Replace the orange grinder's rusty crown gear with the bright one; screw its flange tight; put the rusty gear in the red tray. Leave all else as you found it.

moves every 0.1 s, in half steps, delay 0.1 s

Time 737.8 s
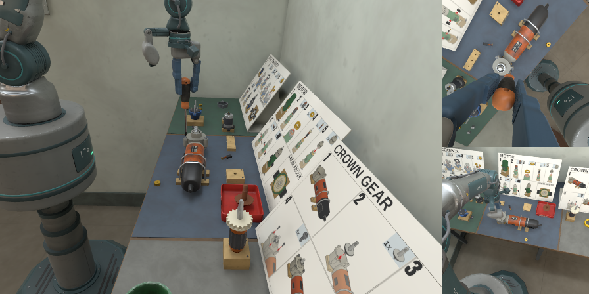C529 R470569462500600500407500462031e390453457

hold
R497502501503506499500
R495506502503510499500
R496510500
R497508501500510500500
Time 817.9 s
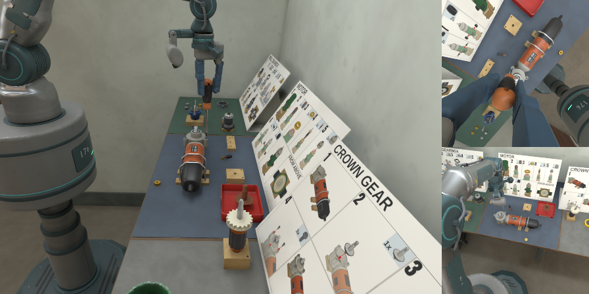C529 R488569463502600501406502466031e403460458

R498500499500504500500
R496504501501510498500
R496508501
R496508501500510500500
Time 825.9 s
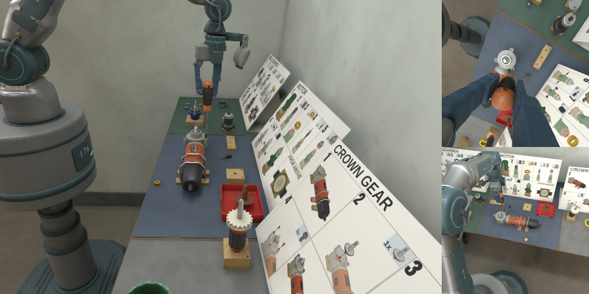C529 R495571466497600498600503499031e412466460

R496508482498620496500
R492508484497622497500
R489508486498622497500
R487506487497614497500
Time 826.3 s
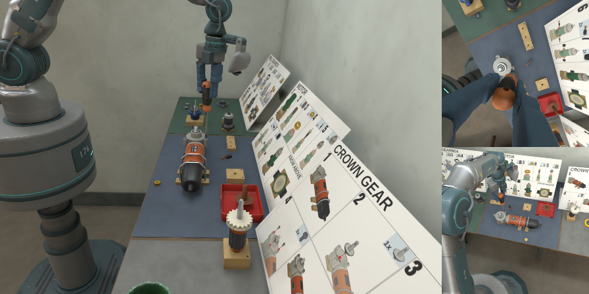C529 R495571463497600500564502423031e411465458

R491496492498574499500
R494488498498530499500
R498486501
R498488501499492498500
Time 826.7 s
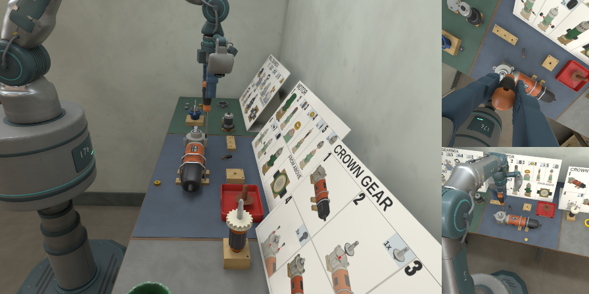C529 R494571461497600501526502403031e410464457

R501494504500452500500
R506496508502408501500
R507498514502384501500
R504498515500380500500
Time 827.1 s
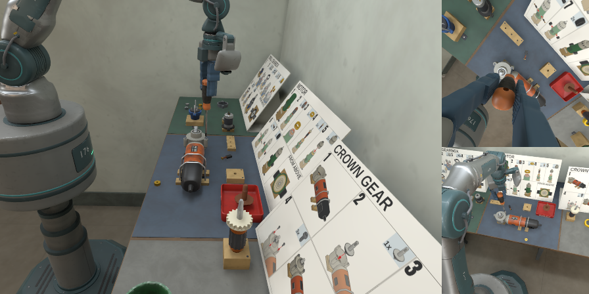C529 R495570462497600500564502423031e411465458

R501498516501378499500
R499496517502378499500
R495498517503378501500
R490498515500380502500
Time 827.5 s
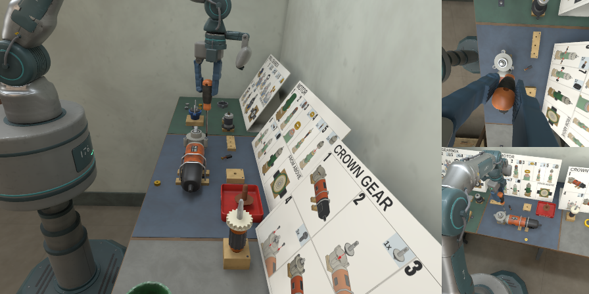C529 R496570466499600498600501500031e410465460

R487498513502380502500
R484496511502378501500
R483496506502378501500
R482496502501378501500
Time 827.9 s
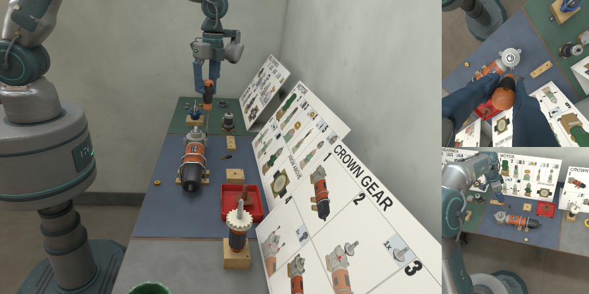C529 R494570468499600497573502569031e409463461

R480498499501378502500
R481498497501378502500
R483496493500378502500
R485496489500378502500
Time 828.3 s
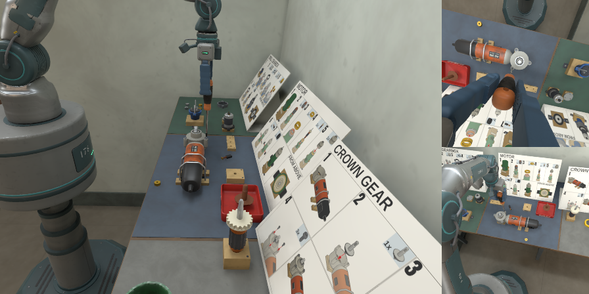C529 R490570468502600498483502598031e405461460

R487498486500378500500
R490498485500378500500
R493496483500378500500
R497496482498378501500
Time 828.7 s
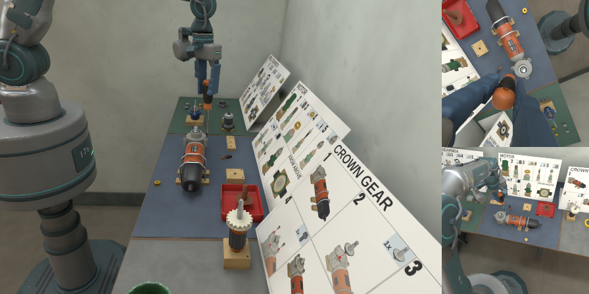C529 R488570466502600499419502559031e403460459

R501496482500378500500
R503498485500386500500
R502498492500428500500
R499498496498472500500
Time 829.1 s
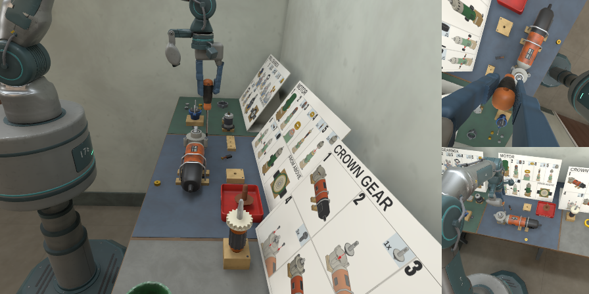C529 R488570462502600501405502470031e404460457

hold
hold
R495500502502504501500
R494504504502508501500
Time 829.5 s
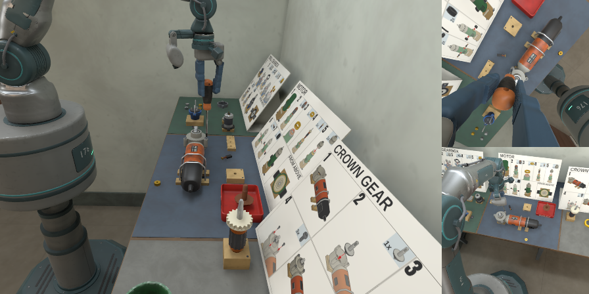C529 R488570462502600500406502466031e404460458

R495508502
R495510503501510498500
R496508507501548498500
R494508513501592498500
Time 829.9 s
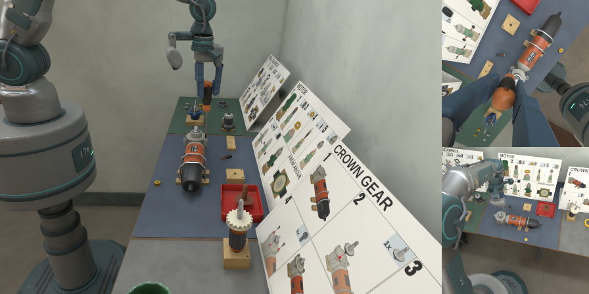C529 R488571463502600501403502474031e404460458

R497508518500616498500
R498508518502620498500
R504508516502622498500
R507508514503622496500
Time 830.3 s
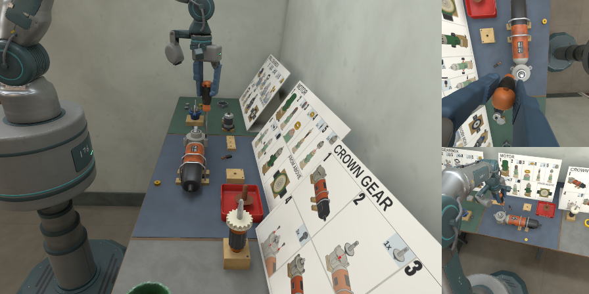C529 R487571466503600498409503542031e403460459

R510508513502622496500
R509508511501622496500
R512508506502622496500
R514508504501622496500
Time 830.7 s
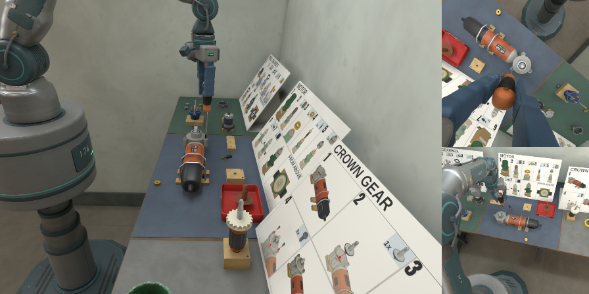C529 R489571469501600497485504599031e406462461

R516508499500622496500
R514508498499622496500
R514508492500622496500
R512508489499622496500
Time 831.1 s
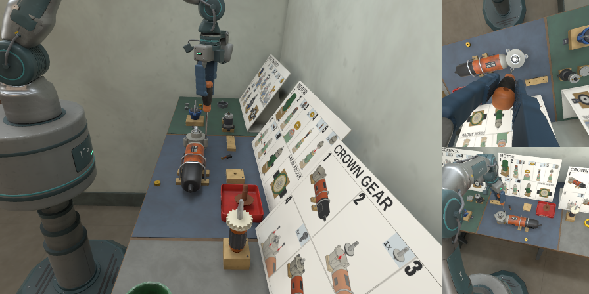C529 R492571469499600496557504582031e409464462

R509508487500622497500
R506508485499622497500
R501508484499622497500
R498508482498622498500
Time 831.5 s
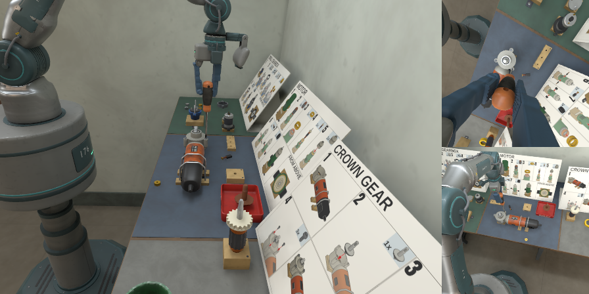C529 R495571467497600498599503510031e412465460

R494508483500622498500
R492508484499622498500
R489508486497622499500
R487506490499614501500
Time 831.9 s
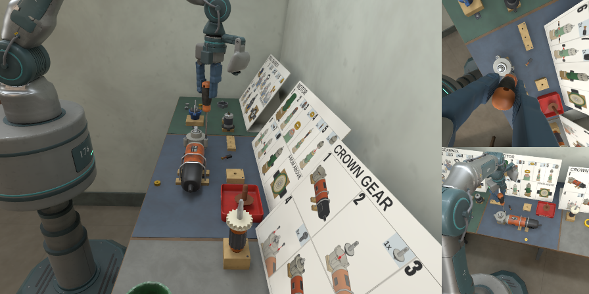C529 R495571463497600500572502431031e411465458

R490496493500574500500
R492488499500530500500
R496486501
R498488501500492500500
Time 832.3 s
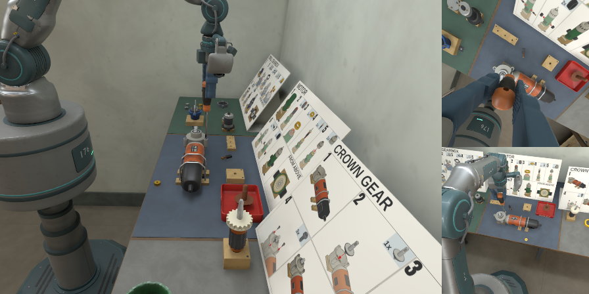C529 R493570462498600501526502403031e409464457

R503494505500452500500
R505496510500408500500
R507498514500384500500
R504498515502380501500
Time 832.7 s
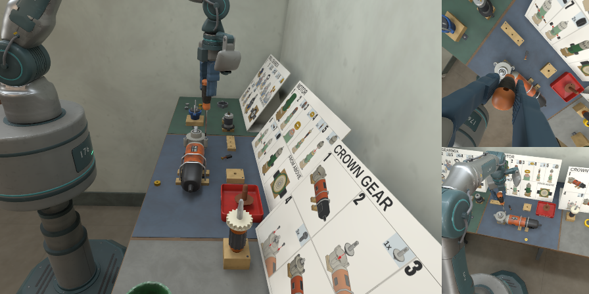C529 R495570463497600500564502423031e411465458

R501498516503378500500
R498498515502378499500
R493496515502380499500
R490496515502380500500
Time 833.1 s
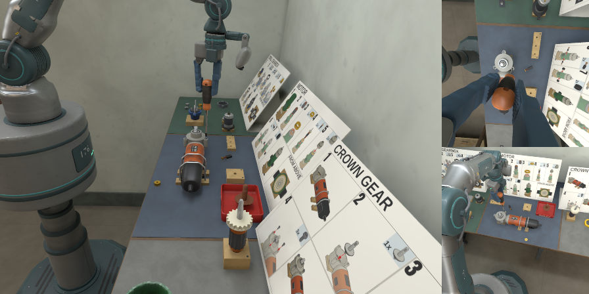C529 R495570466498600498600502500031e410464460

R487498513502378502500
R486498510501378503500
R484496507502378501500
R480496503501378501500
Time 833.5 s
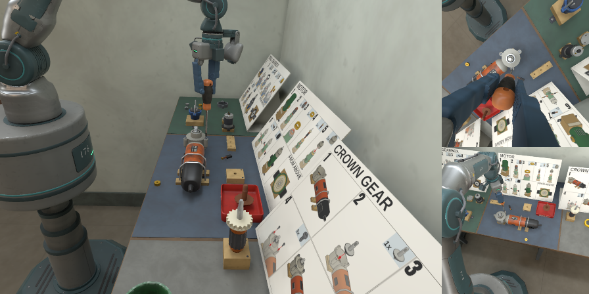C529 R493570469499600497572503569031e409463461

R480498499500378500500
R481498497501378502500
R483496493500378502500
R485498489500380502500
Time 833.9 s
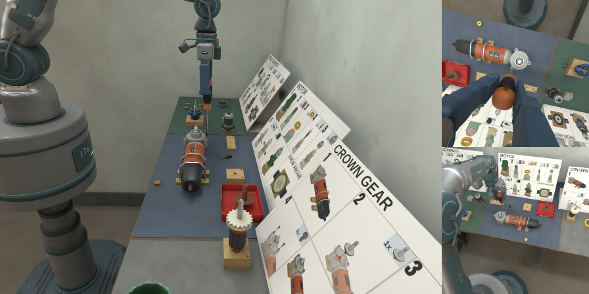C529 R490570469502600497493503600031e405461461

R487498486500380500500
R490496485500378500500
R493496483500378500500
R495496484498378501500
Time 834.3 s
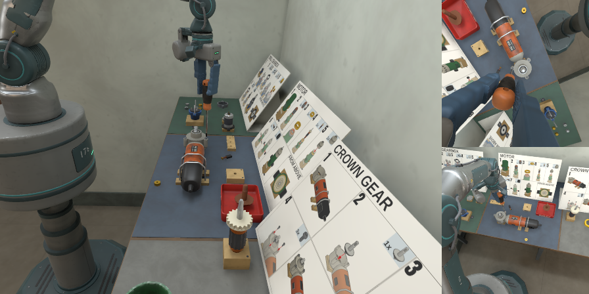C529 R487570466503600500414503550031e402459459

R501498482499378503500
R503498485500386502500
R502498490500426500500
R499496496500470498500
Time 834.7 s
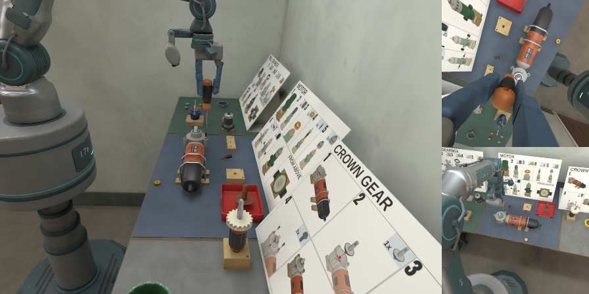C529 R488570463501600501402501478031e404460458

hold
hold
R500502500500506500500
R500508500501510498500
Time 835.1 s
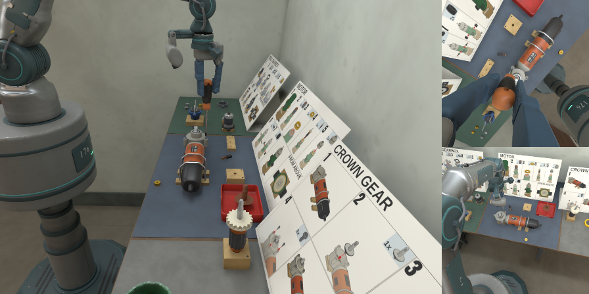C529 R488570463502600501406502466031e403460457

R498510499
R496510501501510498500
R496512507500548500500
R494514513500592500500
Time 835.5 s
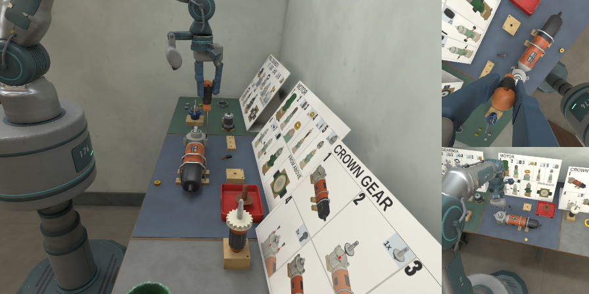C529 R488571463503600502404503471031e403460457

R497512518500616500500
R498510518500622496500
R504510518501622496500
R507508514503622496500
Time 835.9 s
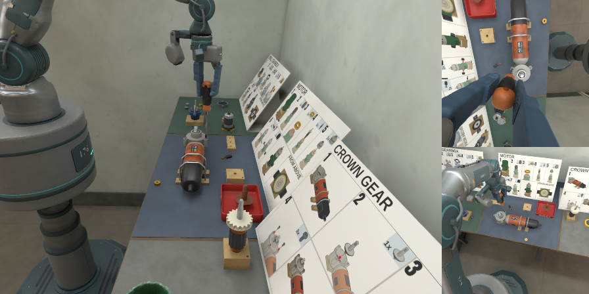C529 R487571466502600498415503553031e404460460

R510508513502620496500
R512508510501620496500
R514510507500622496500
R515508504499622496500
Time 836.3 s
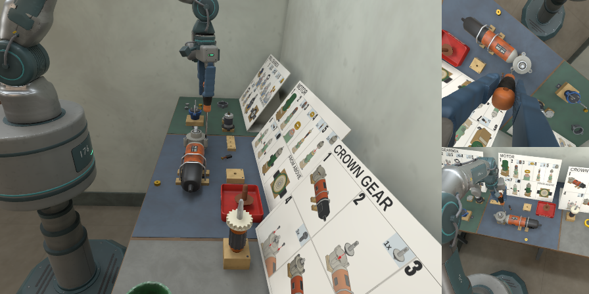C529 R490571469501600497485503599031e407462461

R514508501500622496500
R513508496499622496500
R511508491500622496500
R512508489499622496500
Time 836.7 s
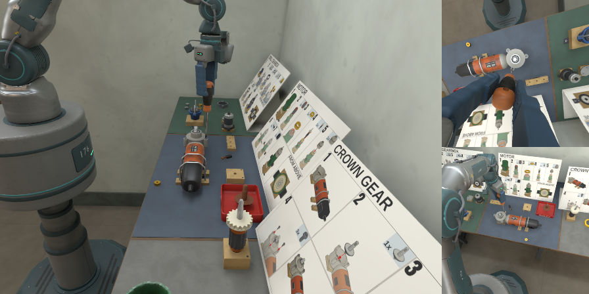C529 R493571469499600496557504582031e409464462

R509508487498622496500
R506508485499622497500
R501508484499620497500
R499508484498620498500
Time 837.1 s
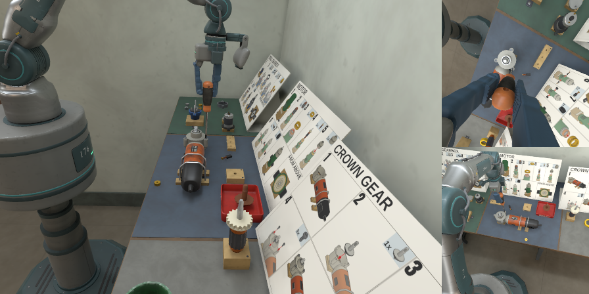C529 R495571466496600498600504499031e412466460

R496508482498622498500
R492508484499622498500
R487508487498622497500
R485506490497614497500
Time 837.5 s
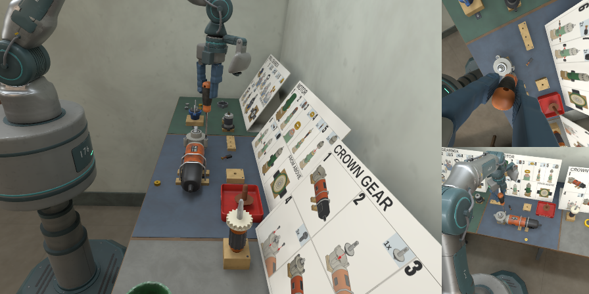C529 R495571463496600500572503431031e412466458

R490498493498574499500
R494488498500530500500
R498486499
R498488501500492500500
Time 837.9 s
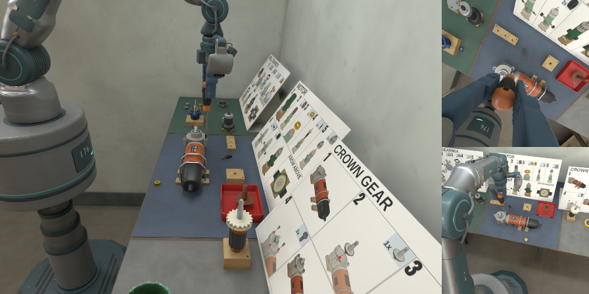C529 R494571461497600502526502403031e410464457

R501494504500452500500
R506498510500408500500
R507498514500384500500
R504498515502380501500
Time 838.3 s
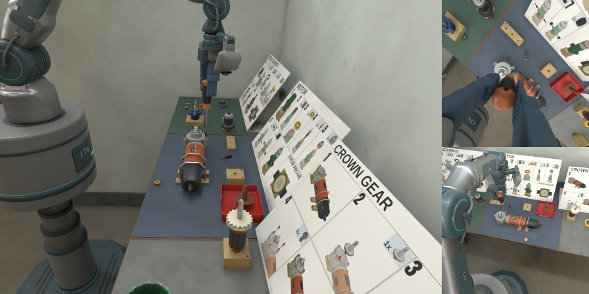C529 R494570462497600500555502417031e411464458

R500496517503378500500
R496498517503378501500
R493496515502378499500
R492496515502380500500
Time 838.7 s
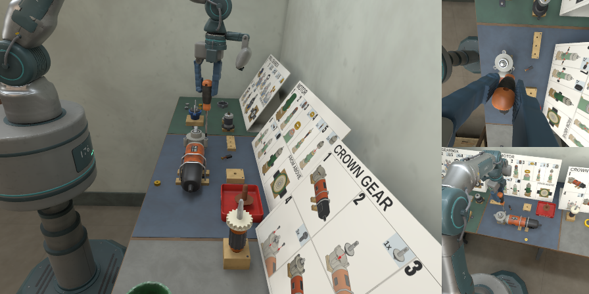C529 R495570466497600498599503489031e411465460

R489496513502380500500
R484498509501378503500
R483498506501378503500
R482498505501378501500
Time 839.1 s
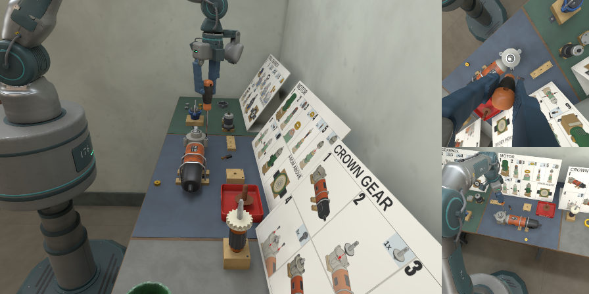C529 R493570468499600497573503569031e409463461

R481498501501378502500
R481496495501378502500
R482496491500378500500
R485496489500380500500
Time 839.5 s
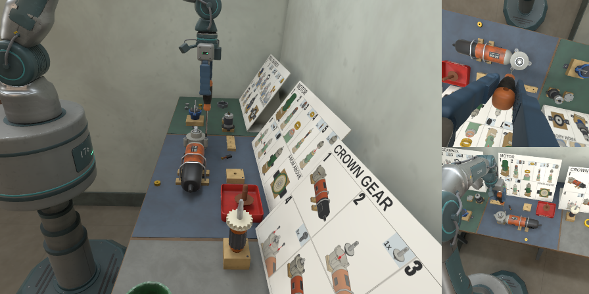C529 R490570469502600497483503598031e404461461

R487498488499380502500
R490498485501378503500
R493496483502378501500
R497496482500378500500
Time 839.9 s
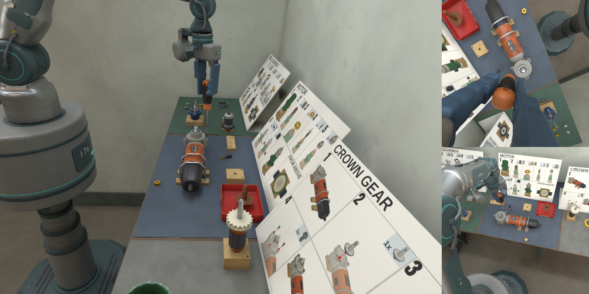C529 R488570466503600499420503559031e403460459

R499496483500378500500
R503498485500386500500
R502498490500426500500
R499498496498470500500
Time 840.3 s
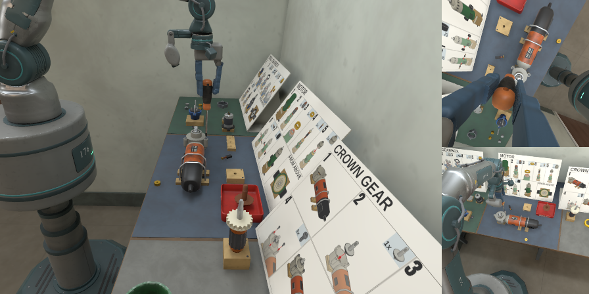C529 R488570463502600502404502471031e403460457

hold
hold
hold
hold
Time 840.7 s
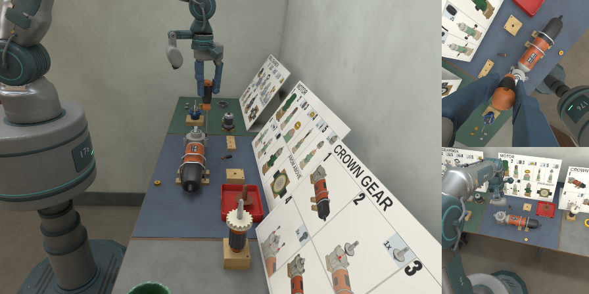C529 R488570463502600501406502466031e403460458

R500500500502496501500
R500504500502492501500
R500508500
R497510501501506498500
R495508507501548498500
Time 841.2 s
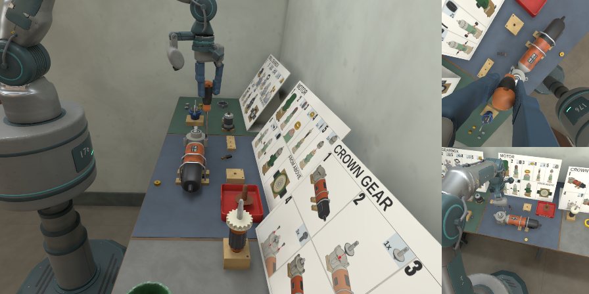C529 R488571462501600501407502463031e404460457

R493508512501594498500
R495508517501618498500
R499508518500624498500
R503508518502624498500
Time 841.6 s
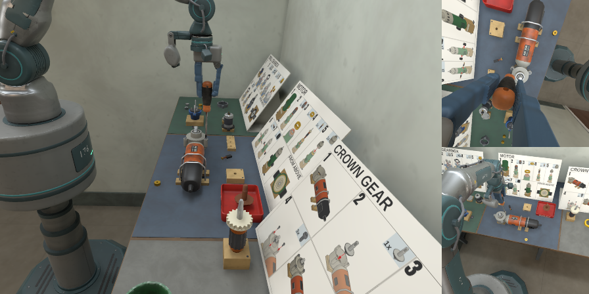C529 R487571464502600500401502516031e404460459

R504508516501624497500
R507508514501624494500
R510508512501624496500
R514508508500624496500
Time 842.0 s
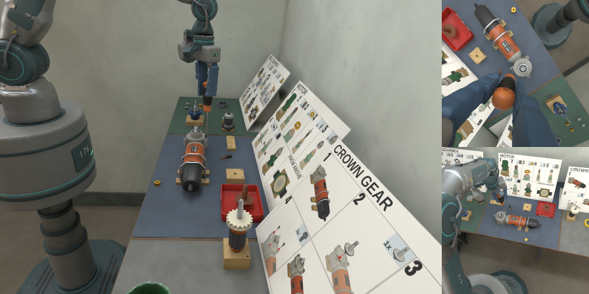C529 R489572468502600497459504591031e406461461

R515508505501624496500
R516508499501624494500
R516508496499624494500
R514508493500624496500
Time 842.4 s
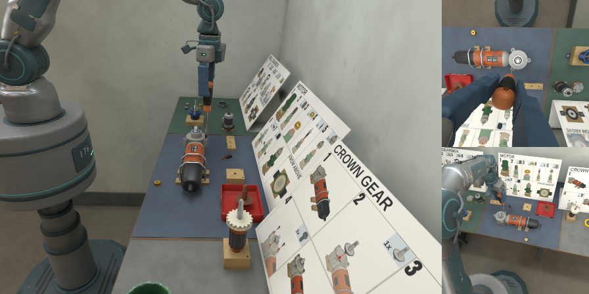C529 R492572469499600496545504589031e409464462

R512508490500622496500
R510508487499624496500
R507508485498624496500
R503508484499624496500
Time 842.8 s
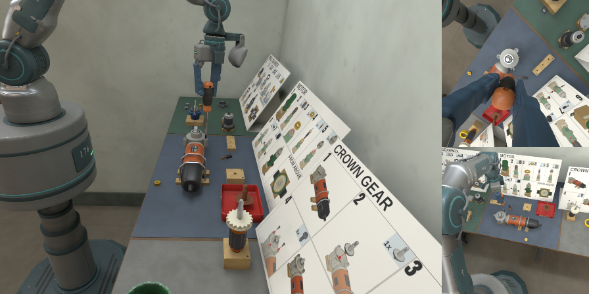C529 R495572467497600497597504523031e412466460

R500508484498624496500
R494508482498624496500
R492508484499624496500
R489508486499624498500
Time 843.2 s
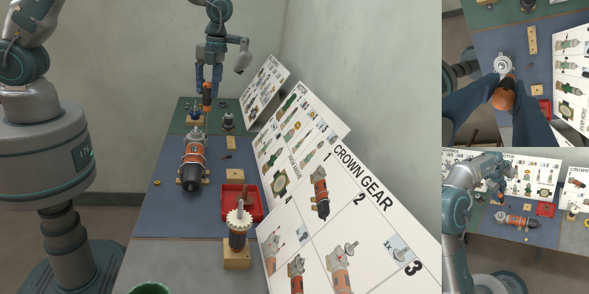C529 R495572464496600500580503440031e412466458

R488508490499614499500
R492506494
R496504500501510498500
R499496502500488500500
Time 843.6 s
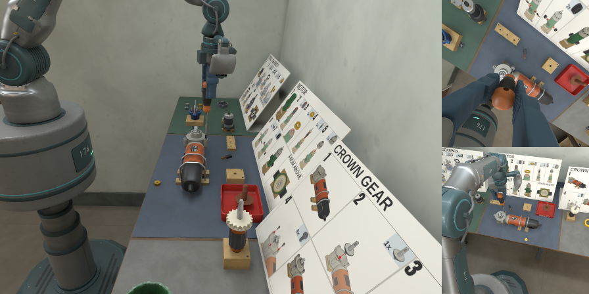C529 R494572462497600501531502405031e411465457

R497486501
hold
R496490500501492498500
R502496505500454500500
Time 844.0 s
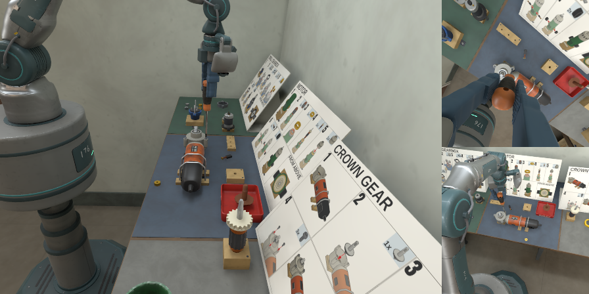C529 R494570462497600501536502407031e410464457

R506496511500410500500
R508498515500386500500
R503498515502382501500
R500496516503382500500
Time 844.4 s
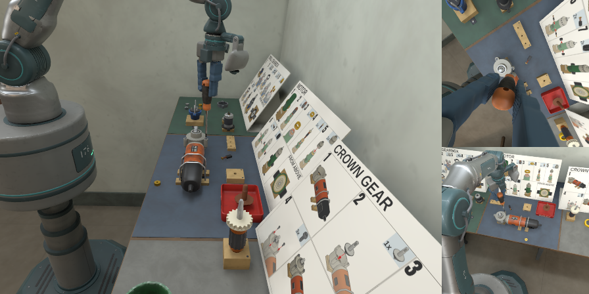C529 R495570464497600499585502447031e411465459

R496496515502382499500
R491496515502382500500
R488498514502382500500
R486498512502380502500
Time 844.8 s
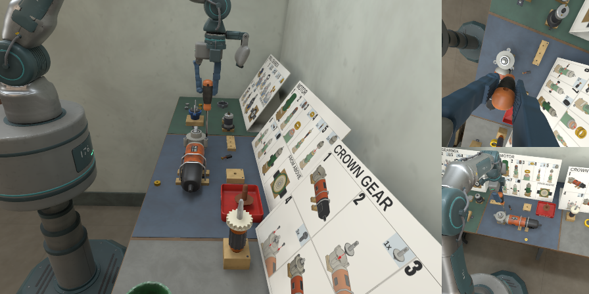C529 R495570467498600497598502518031e410465460

R485498509501380503500
R484496506502382501500
R481498504501382501500
R480496498500382500500
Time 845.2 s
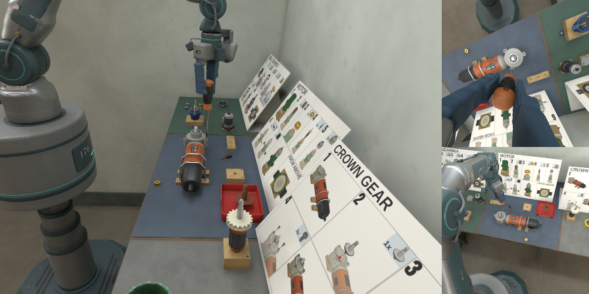C529 R492570469500600497542503591031e407462461

R482498496501380502500
R483496492500380502500
R485498488500382502500
R488496485500382500500
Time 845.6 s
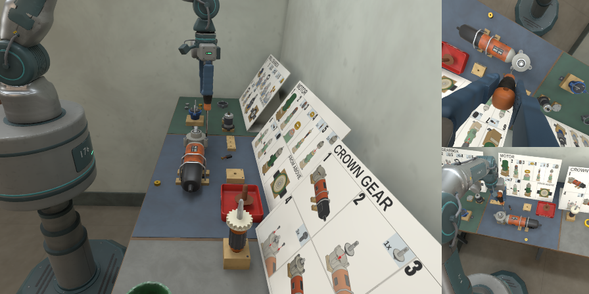C529 R489570468502600498468503595031e405461461

R490496485500382500500
R492496485500380500500
R496498483498380501500
R501498482499380503500
